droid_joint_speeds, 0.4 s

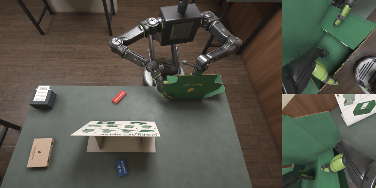R joints 88 67 -94 116 51 -32 129, 540 -174 850, 30 85 -44, 86 -44 -27, 69, tips 18 13 127, 21 97 126, 4 96 126, -12 104 122, -28 101 104. L joints 95 12 -86 81 86 -88 45, 473 -17 822, -40 20 -89, -81 37 45, 96, tips 15 9 123, 21 -103 125, 4 -104 126, -13 -105 122, -28 -103 103. Torso joints 227. Base. Camera 991 -485 1763, -45 9 -89, 18 98 1

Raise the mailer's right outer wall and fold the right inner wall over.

[0.18, -0.12, -0.08, -0.05, 0.21, -0.50, -0.60, 0.56, -0.003, -0.004, -0.006, 0.000, -0.028, -0.009, 0.000, -0.043, -0.005, -0.001, 0.002, -0.002, 0.001, -0.045, 0.011, 0.00, 0.00, 0.00, 0.00, 0.00, 0.00, 0.00, 0.00, 0.000, 0.000, 0.000, 0.000, 0.000, 0.000, -0.001, -0.002, -0.002, 0.000, 0.000, 0.000, 0.000, 0.000, 0.000, -0.001, 0.000, 0.000, 0.000]
